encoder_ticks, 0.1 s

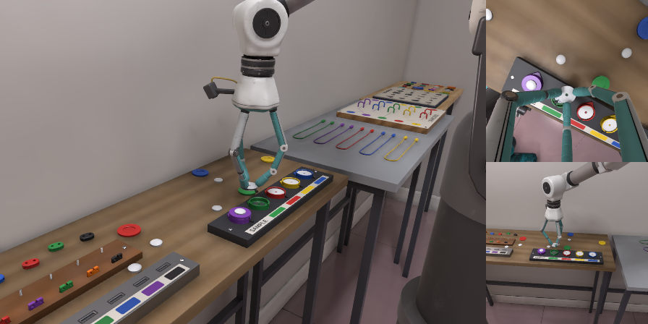R joints 79 61 -113 104 -105 60 -43, 405 -280 62, 0 0 -100, 2 -100 0, 21, tips 0 -17 198, 15 9 199, -14 8 198. Torso joints 508. Base. Camera 21 338 374, 51 -78 -35, -82 -56 6
2942,2738,759,3226,849,2727,1564,21,0,-17,198,15,9,199,-14,8,198,508,0,0,2048

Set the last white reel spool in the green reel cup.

2943,2750,736,3262,822,2714,1366,6,0,-5,194,-1,-1,193,1,-1,192,508,0,0,2048
